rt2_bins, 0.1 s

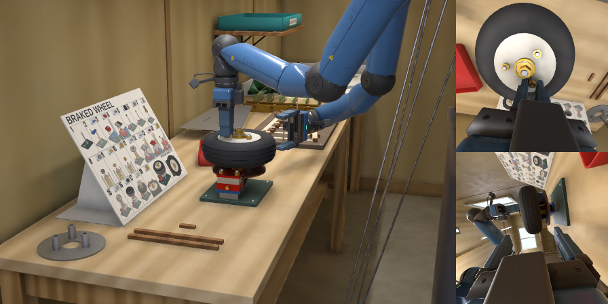R 385 -247 128, 43 90 0, 0 0 -100, 88. L 510 -35 178, 0 0 -100, 7 100 0, 19. Camera 179 1456 556, 21 -94 -28, -98 -21 -1

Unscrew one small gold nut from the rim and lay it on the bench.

0 128 128 128 128 128 128 16 128 128 128 128 128 128 255
